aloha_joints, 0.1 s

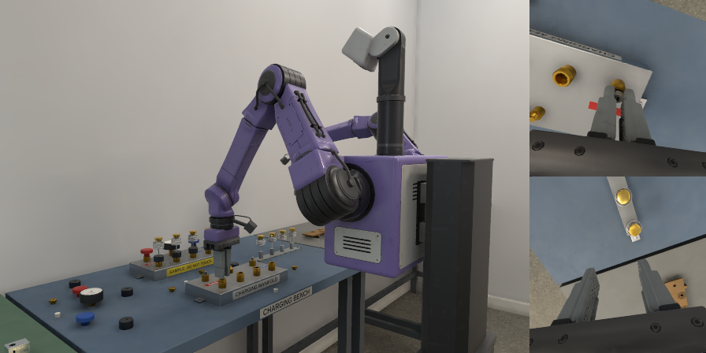R joints 142 34 20 72 113 93 -102, 577 -385 238, 0 0 -100, 98 -18 0, 50. L joints 151 -11 5 119 23 -37 14, 435 189 77, 0 0 -100, -11 99 0, 11. Torso joints 753. Base. Camera -340 908 405, 65 -75 -6, -76 -65 0
[2.641, -0.193, 0.084, 2.073, 0.407, -0.654, 0.242, 0.12, 2.472, 0.587, 0.343, 1.251, 1.977, 1.623, -1.781, 0.53, 0.753, 0.000, 0.000, 0.000]

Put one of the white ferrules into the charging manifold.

[2.625, -0.194, 0.084, 2.072, 0.404, -0.633, 0.236, 0.00, 2.473, 0.587, 0.343, 1.252, 1.976, 1.623, -1.780, 0.53, 0.753, 0.000, 0.000, 0.000]
